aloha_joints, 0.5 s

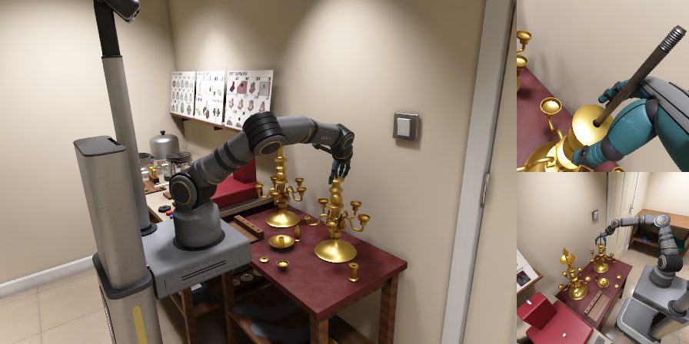R joints 61 52 67 88 -23 39 -13, 576 -36 297, -8 30 -95, 96 27 0, 67, tips 12 0 104, 20 79 106, 5 79 105. Torso joints 582. Base. Camera -271 -860 704, 51 80 -31, 83 -55 -6
[1.071, 0.900, 1.174, 1.529, -0.393, 0.687, -0.220, 0.83, 0.012, 0.000, 0.104, 0.020, 0.079, 0.106, 0.005, 0.079, 0.105, 0.582, 0.000, 0.000, 0.000]

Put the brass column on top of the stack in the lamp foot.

[1.104, 0.936, 1.174, 1.402, -0.377, 0.789, -0.287, 0.83, 0.013, 0.000, 0.104, 0.020, 0.079, 0.106, 0.005, 0.079, 0.105, 0.582, 0.000, 0.000, 0.000]
